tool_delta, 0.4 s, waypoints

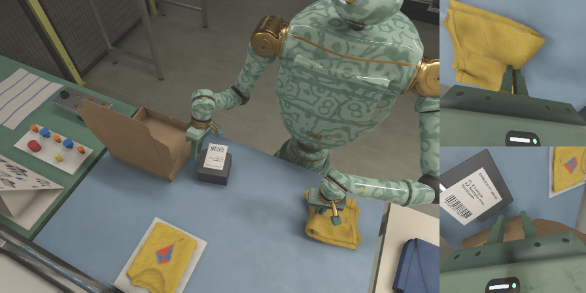R -110 913 589, -18 92 -36, -41 -40 -82, 34. L 322 986 389, 1 100 0, -98 1 20, 5. Base. Camera 1060, -2 83 56, 100 3 0

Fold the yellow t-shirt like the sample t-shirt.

R500500500 L500485474500500500502 B500500500
